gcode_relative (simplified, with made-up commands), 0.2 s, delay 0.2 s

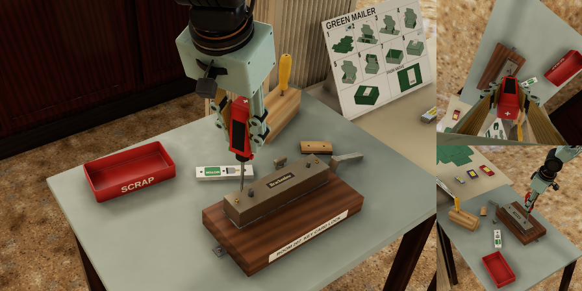R 638 378 265, 28 13 -95, -41 91 1, 41. Base. Camera 240 -161 778, 42 66 -63, 84 -54 0

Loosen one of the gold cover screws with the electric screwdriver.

G91 G1 X48.4 Y1.9 Z0.3 A0.0 B0.0 C0.0 S31.8
